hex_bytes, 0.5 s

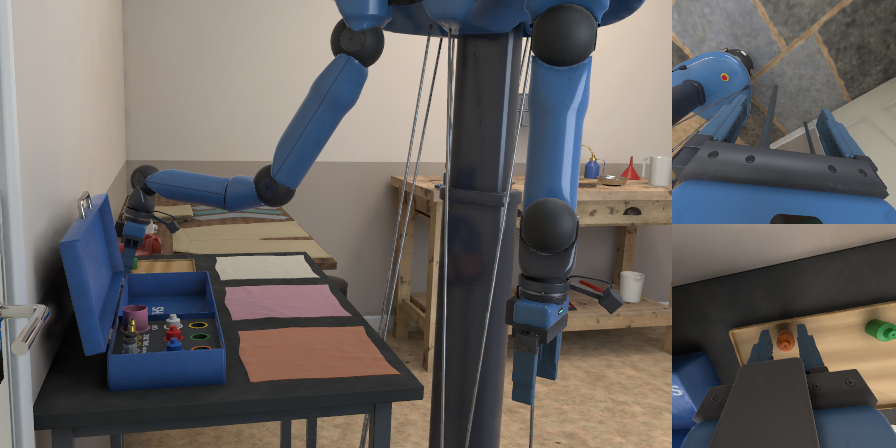R -496 420 1613, -24 97 -6, -24 0 97, 36. L 292 383 915, 0 100 0, -56 0 -83, 94. Base. Camera 455, 1 18 98, 100 -3 0

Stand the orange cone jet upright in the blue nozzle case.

8017FF802800800800C51800800800800800800000800800800
